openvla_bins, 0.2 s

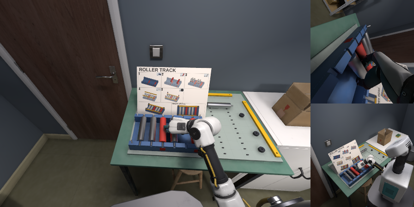R 99 140 694, -2 22 98, -100 -7 0, 38, tips 14 20 124, 23 73 125, 5 72 124, -10 43 56, -22 42 51. Base. Camera 654, 0 -71 -71

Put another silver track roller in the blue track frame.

128 119 119 128 128 128 113 128 128 128 128 129 128 129 130 128 128 128 128 128 128 128 128 128 128
